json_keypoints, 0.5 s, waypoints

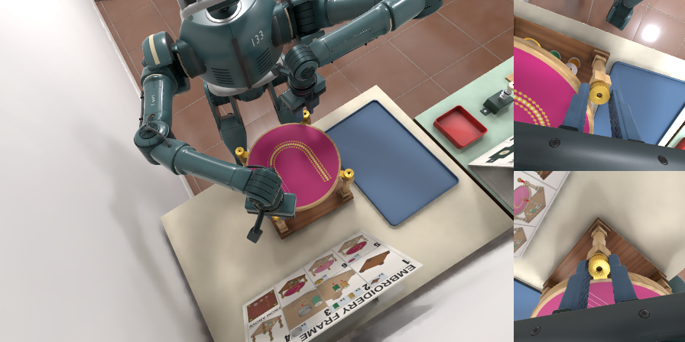R 562 -41 201, 1 -1 -100, -42 -91 0, 25. L 305 126 207, -1 0 -100, -34 94 0, 25. Base. Camera 785 -4 982, -42 -6 -91, 27 95 -18
{"right": {"points": [561.1, -39.8, 321.1, 571.1, -20.4, 201.1, 552.5, -60.8, 201.2]}, "left": {"points": [306.0, 126.2, 326.9, 297.8, 147.1, 206.9, 313.0, 104.7, 206.9]}, "base": [0.0, 0.0, 0.000]}

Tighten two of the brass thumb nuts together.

{"right": {"points": [562.0, -40.2, 321.1, 581.5, -41.0, 201.2, 543.1, -41.0, 201.1]}, "left": {"points": [306.2, 126.5, 326.8, 319.6, 139.6, 206.7, 292.5, 111.4, 207.0]}}
